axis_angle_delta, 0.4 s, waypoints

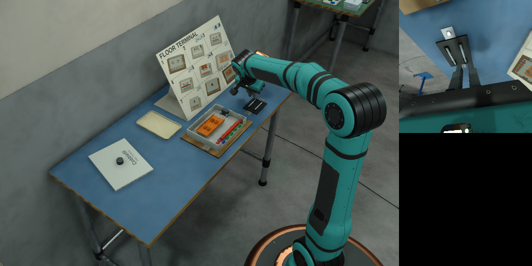R 552 -413 56, -3 -42 -91, 100 -6 0, 14. Camera 47 754 1010, 40 -61 -69, -83 -55 0

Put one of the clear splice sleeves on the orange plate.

position: -0.1 -0.2 -3.5; rotation: -1.00 -0.06 0.07 0.3
